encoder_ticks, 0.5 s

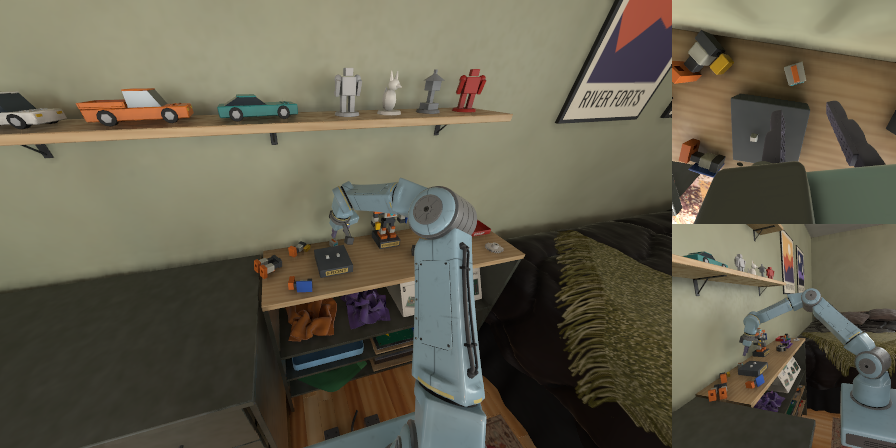R joints 29 45 48 82 -51 57 -12, 698 5 91, 32 12 -94, 35 -94 0, 43. Torso joints 438. Base. Camera 27 164 586, 81 -20 -55, -23 -97 0
2376,2557,2594,2978,1469,2697,1915,43,438,0,0,2048

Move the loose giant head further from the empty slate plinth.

2354,2573,2577,2961,1461,2686,1936,43,438,0,0,2048
